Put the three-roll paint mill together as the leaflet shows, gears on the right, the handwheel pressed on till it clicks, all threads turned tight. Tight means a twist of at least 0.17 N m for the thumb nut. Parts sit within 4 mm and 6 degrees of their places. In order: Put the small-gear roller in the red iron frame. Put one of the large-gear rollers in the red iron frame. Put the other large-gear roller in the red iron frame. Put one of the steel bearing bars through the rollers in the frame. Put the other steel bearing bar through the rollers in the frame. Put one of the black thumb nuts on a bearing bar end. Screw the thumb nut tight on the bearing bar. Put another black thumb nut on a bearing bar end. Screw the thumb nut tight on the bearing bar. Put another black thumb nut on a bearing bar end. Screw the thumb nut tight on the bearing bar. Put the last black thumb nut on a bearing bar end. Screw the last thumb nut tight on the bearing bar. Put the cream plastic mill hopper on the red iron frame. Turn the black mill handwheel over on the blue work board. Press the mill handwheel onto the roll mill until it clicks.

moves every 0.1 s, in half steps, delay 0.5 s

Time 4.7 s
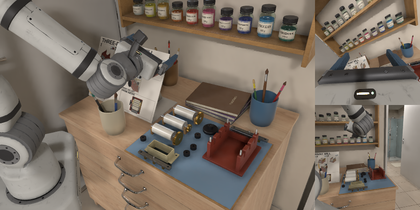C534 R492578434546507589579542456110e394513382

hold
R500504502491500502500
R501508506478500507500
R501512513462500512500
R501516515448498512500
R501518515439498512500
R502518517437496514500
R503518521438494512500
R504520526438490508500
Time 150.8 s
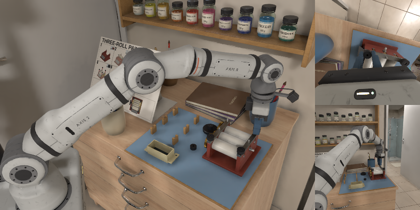C534 R571658431500600500449500414023e483582406

R499500498500616500500
R497500497502616500500
R497500497502616500500
R497500497500618500500
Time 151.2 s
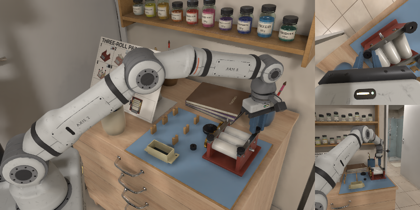C534 R571658431500600500401500485023e483582406

R496500499500618500500
R496500499502616500500
R496500499502616500500
R496500499502616500500
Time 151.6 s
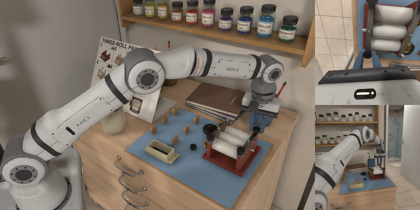C534 R571658431501600500425500566023e483582406

R496500501502616500500
R496500501502618500500
R496500501502618500500
R496500501504616501500
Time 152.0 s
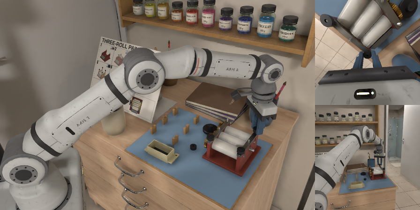C534 R571658431501600500493500600023e483582406

R496500501504616499500
R498500501502616499500
R498500501502616499500
R498500501502616499500
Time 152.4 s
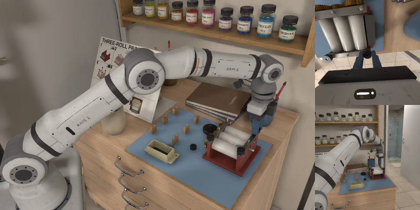C534 R571658431500600499573501569023e483582406

R498500501502618499500
R498500501502614500500
R500500502500576500500
R500500502500530500500
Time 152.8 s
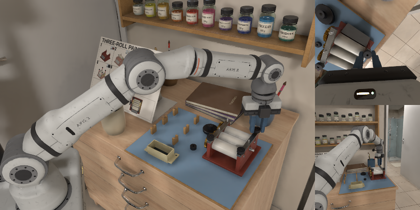C534 R571658431500600500597500478023e483582406

hold
hold
R500500502500500500510
R500500502500500500509
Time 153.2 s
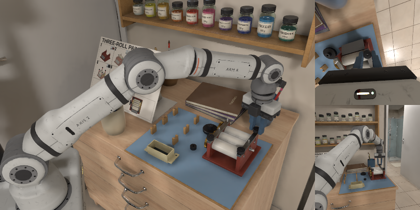C534 R571658431500600500555500417023e483582406

hold
hold
R500500498500496500500
R500500498500464500500
R498500500500424500500
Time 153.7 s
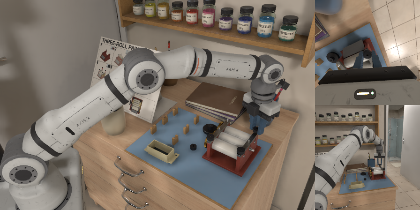C534 R571658431500600500553500415024e483582406

R498498500500402500500
R500498500500396500500
R500500500500396500500
R500500500498396500500
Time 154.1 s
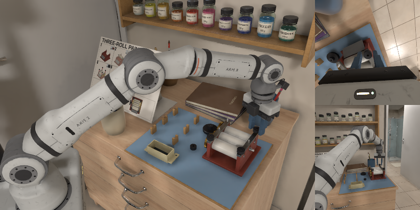C534 R571658431500600500554500416032e483582406

R500498500498396500500
R500500500500396500500
R498500500500396500500
R498500500500396500500
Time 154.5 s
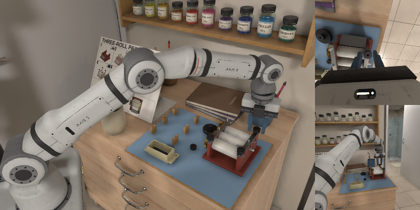C534 R571658431500600500594500467032e483582406

R500498500498396500500
R500500500498396500500
R500500500500396502500
R498498500500396502500
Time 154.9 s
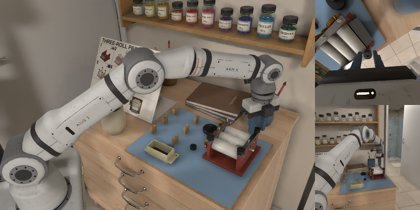C534 R571658431500600500585500552032e483582405

R500500500498396500500
R500498500498398500468
R500500500500430500500
hold
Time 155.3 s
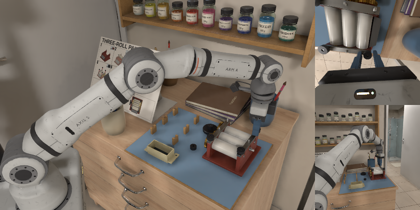C534 R571658431501600500524500597032e483582406

R498498500500496500500
hold
hold
R498498501500504500500
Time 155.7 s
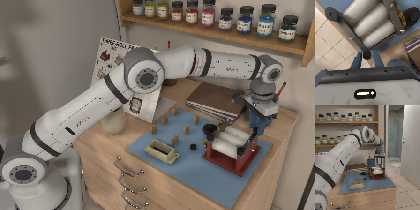C534 R571658431500600500457501590032e483582406

R498498501500538500500
R498498501500582500500
R498498501500606500500
R498498500500612500500
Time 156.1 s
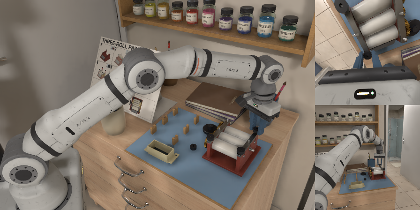C534 R571658431500600500446500584023e483582405

R498498500502612500500
R498498500502612499500
R498498500502614499500
R498498500502612500500
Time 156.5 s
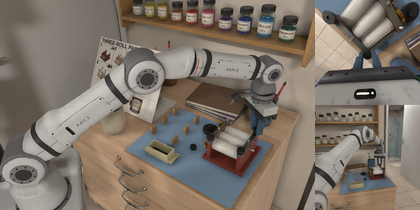C534 R571658431500600500483500599023e483582406

R498498500502604500500
R498498500502594500500
R498498500502580500500
R498498500502566499500
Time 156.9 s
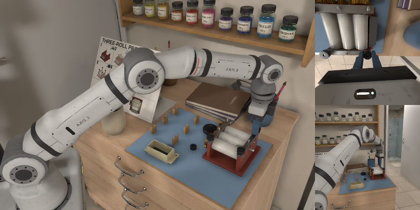C534 R571658431500600500562500579023e483582406

R498498500500554498500
R498498500500542500500
R496498499500532500500
R496498499500526500500
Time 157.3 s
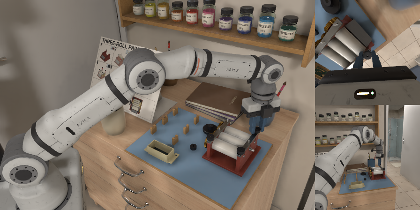C534 R571658431500600500599500511023e483582406

R496498499500518500500
R496498499500512500500
R496498499500508500500
R496498499500506500500
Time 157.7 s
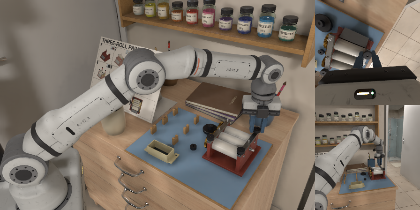C534 R571658431500600500598500479023e483582406

hold
hold
R498498500500500500500
hold
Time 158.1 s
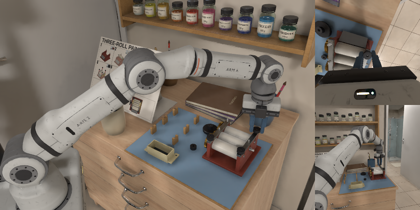C534 R571658431500600500596500471023e483582406

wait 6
R500498500500500500510
R500498500500500500509
hold
hold
R498500500
hold
hold
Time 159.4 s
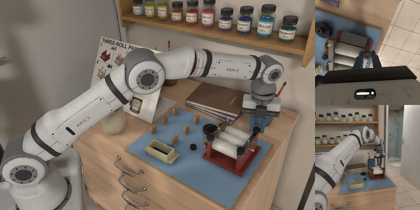C534 R571658431500600500596500471023e483582406

hold
R500488500500502500500
R498472500500498500500
R492456500500486500500
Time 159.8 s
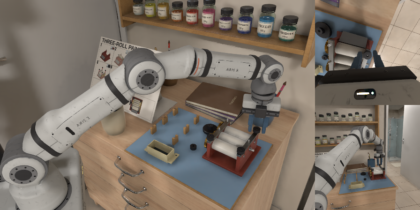C534 R571658431500600500596500471032e483582406

R485446501500472500505
R477442503500452500500
R470446505500436500500
R464460506500424500500
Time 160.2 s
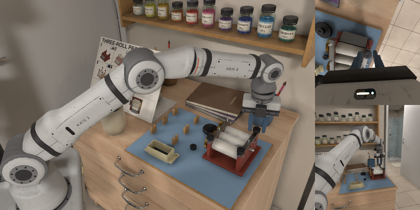C534 R571656431500600500596500471032e483581405

R462472505498418501500
R462482503498418501500
R462486505500418500500
R460490503500418500500
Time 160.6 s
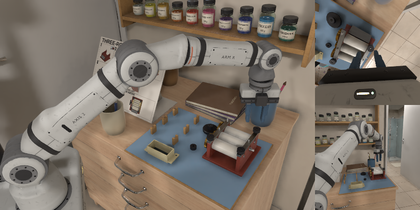C534 R567645432501600500600499498037e479576405

R460494505500416500500
R462498505500416502500
R462500505498418501500
R462504505498418500500
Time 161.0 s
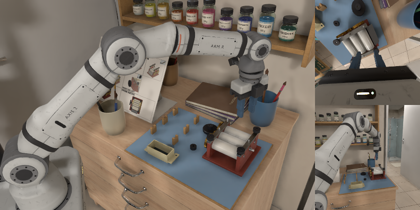C534 R558640433501600500579500562037e471565404

R460506505500416500500
R460510503500416502500
R462512503500418502500
R462514505500418500500
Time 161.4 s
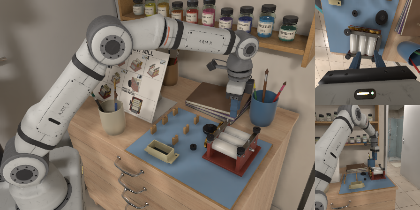C534 R549639434500600500527500596037e464558404

R460516505500416500500
R460520505500416500500
R462524505500418500500
R462526505500418500500
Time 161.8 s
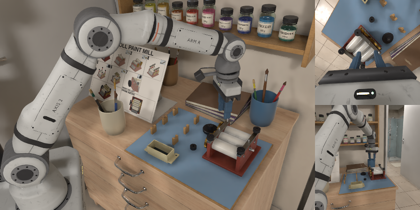C534 R542641434500600500473500596037e460555403

R462530505498416500500
R462536505498416500500
R462540505500418500500
R462548503500422500500
